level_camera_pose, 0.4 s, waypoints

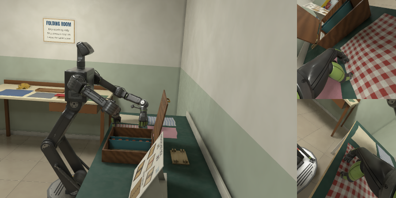R -249 761 2104, 0 100 0, 0 0 100, 39, tips 15 20 124, 23 74 126, 6 74 125, -10 40 66, -21 39 60. L -20 760 2102, -1 100 0, 1 0 100, 40, tips 15 -20 125, 23 -74 126, 6 -75 126, -10 -41 66, -21 -39 60. Base. Camera 777, 1 23 97, 100 -6 0
R438690776500600500500500600039t500500500i500500500m500500500r500500500l500500500 L495690776499600500501500600040t500500500i500500500m500500500r500500500l500500500 B500500500

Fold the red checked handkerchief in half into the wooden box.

R438691776500600500500500600040 L495691775499600500501500600040
